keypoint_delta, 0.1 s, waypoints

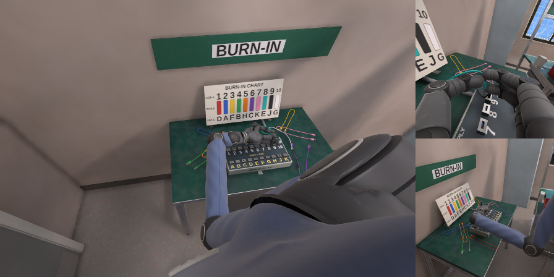R 368 814 717, 92 21 34, 37 -14 -92, 0, tips 0 -12 158, 15 4 160, -15 11 160. Base. Head -35 50. Camera 952, 0 77 64, 100 0 0

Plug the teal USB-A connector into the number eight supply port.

R499542504519486452511487450t500510494i500493495m500491496 B500500500 E501500
